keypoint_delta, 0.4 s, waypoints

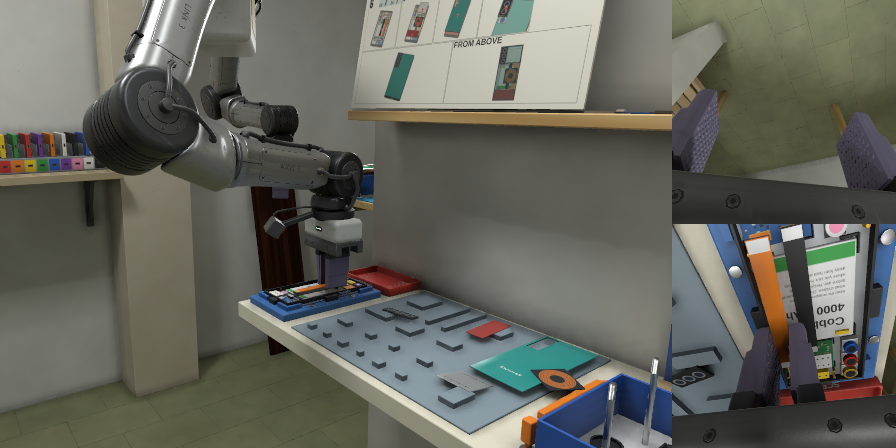R -3 272 865, 0 100 0, -57 0 82, 12. L -138 199 1356, 0 100 0, -11 0 99, 94. Base. Camera 314, 0 21 98, 100 -1 0

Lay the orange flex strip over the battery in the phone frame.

R500502502497500504503500496 L500499500 B500500500
